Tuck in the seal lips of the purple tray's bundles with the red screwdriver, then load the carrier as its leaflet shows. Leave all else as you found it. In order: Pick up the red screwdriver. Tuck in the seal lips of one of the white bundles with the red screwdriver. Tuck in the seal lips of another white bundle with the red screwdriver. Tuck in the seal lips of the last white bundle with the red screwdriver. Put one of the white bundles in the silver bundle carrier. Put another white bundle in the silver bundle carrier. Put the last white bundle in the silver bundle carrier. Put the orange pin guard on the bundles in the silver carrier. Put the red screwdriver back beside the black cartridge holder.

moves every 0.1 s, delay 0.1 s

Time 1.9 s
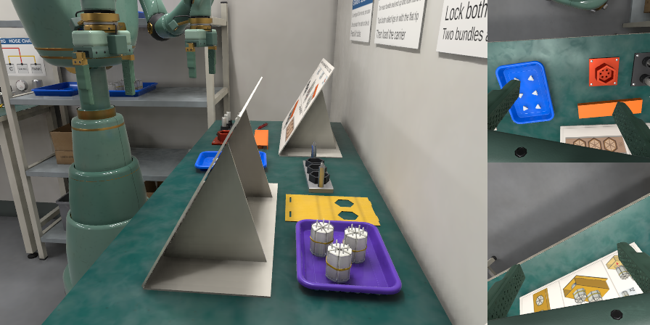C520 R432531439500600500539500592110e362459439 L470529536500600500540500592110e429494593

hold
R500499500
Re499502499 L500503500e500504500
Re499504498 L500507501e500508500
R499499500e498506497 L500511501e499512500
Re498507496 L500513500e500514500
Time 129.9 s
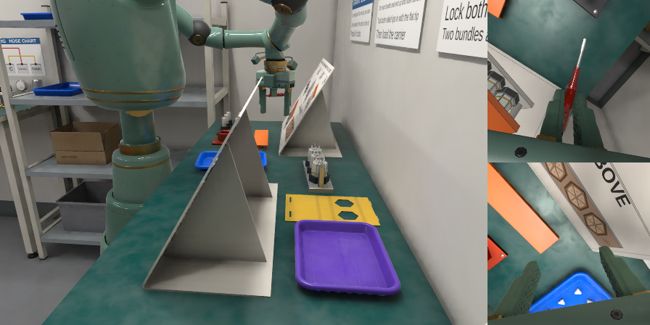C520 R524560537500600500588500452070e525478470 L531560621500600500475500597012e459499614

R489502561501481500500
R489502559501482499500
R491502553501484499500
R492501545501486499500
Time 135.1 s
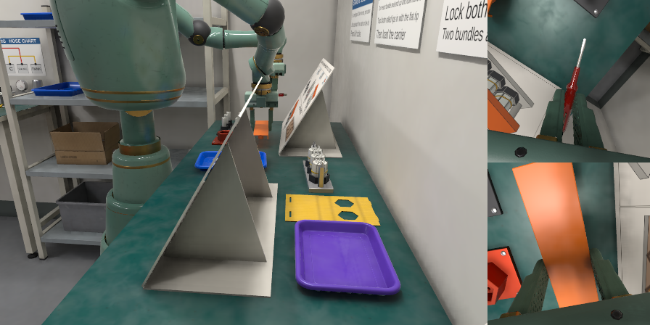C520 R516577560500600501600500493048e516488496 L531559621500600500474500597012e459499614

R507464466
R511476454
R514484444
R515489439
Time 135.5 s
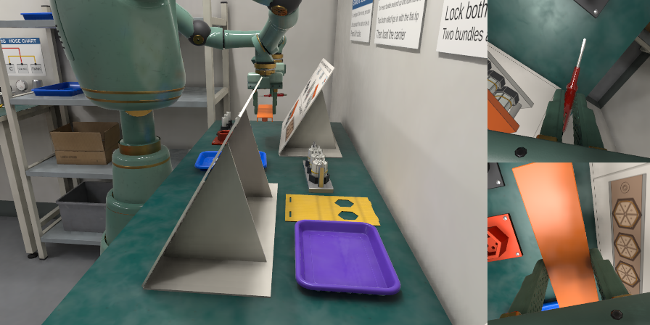C520 R519562548500600501600500493048e525477482 L531559621500600500475500597012e459499614

R514491438
R514491438
R515492437
R515492437
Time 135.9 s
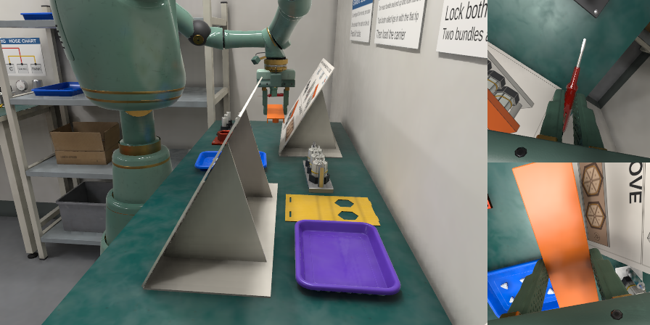C520 R525558522500600501600500493048e526470457 L531559621500600500474500597012e459499614

R513496437499501500500
R511501438
R508510446
R504516456
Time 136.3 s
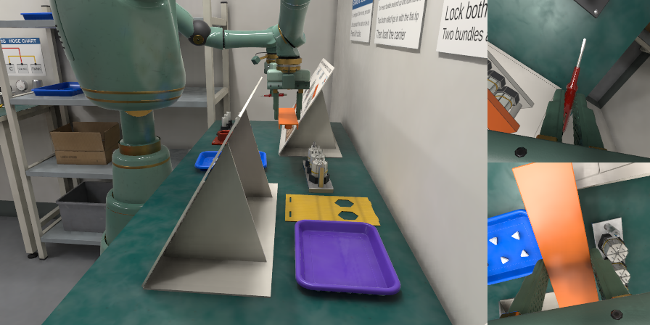C520 R531556495500600500600500492048e519465434 L531559621500600500474500597012e459499614

R501516470
R500511482
R499505492
hold
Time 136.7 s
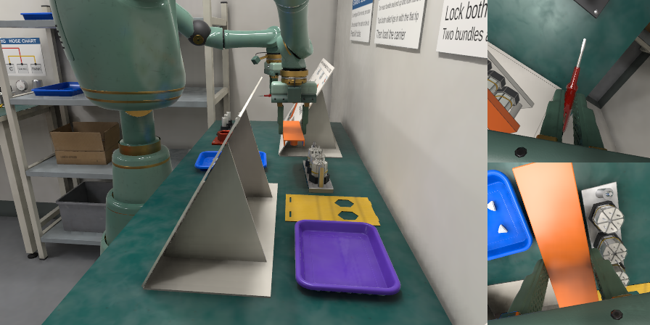C520 R532562482500600500600500492048e513466425 L531559621500600500474500597012e459499614

R499500500
hold
R501500500
R506500497
R513501494
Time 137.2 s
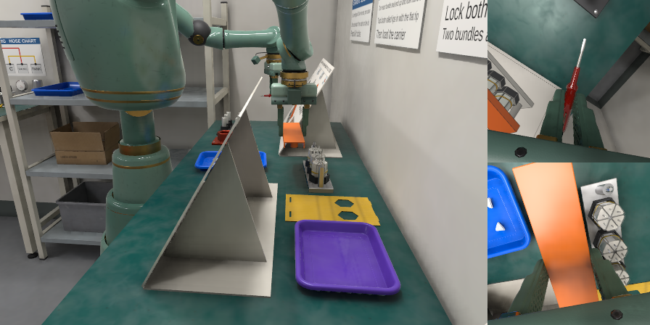C520 R532563481500600500600500492048e513466425 L531559621500600500475500597012e459499614

R525502488
R533504484
R531506485
R523508489
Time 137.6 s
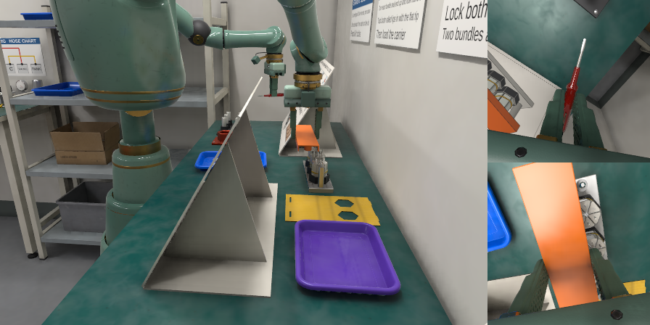C520 R541564476500600500600500492048e514466425 L531559621500600500475500597012e459499614

R512512494
R503514498
R500514500
R500510500
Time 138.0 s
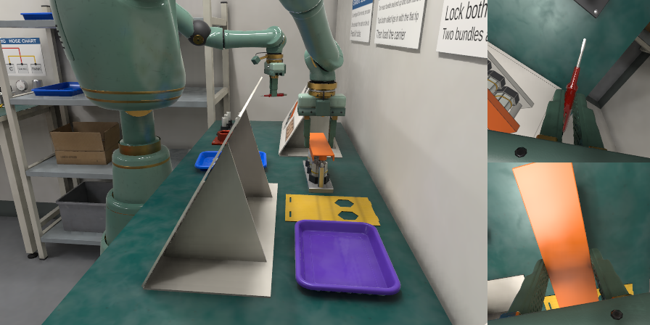C520 R547569473500600500600500492048e515469428 L531559621500600500474500597012e459499614

hold
R499501500
hold
hold
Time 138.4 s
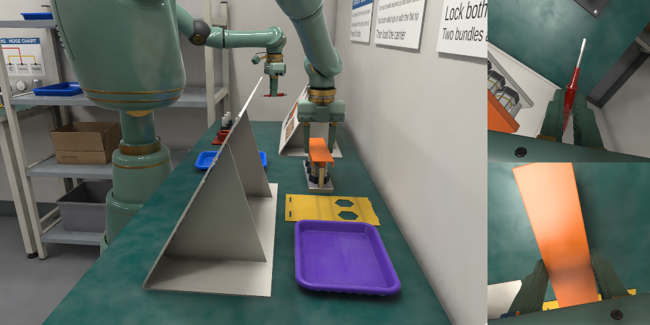C520 R547572473500600500600500492048e515470429 L531559621500600500474500597012e459499614

R500502500
R500505500
R500507500
R500509500
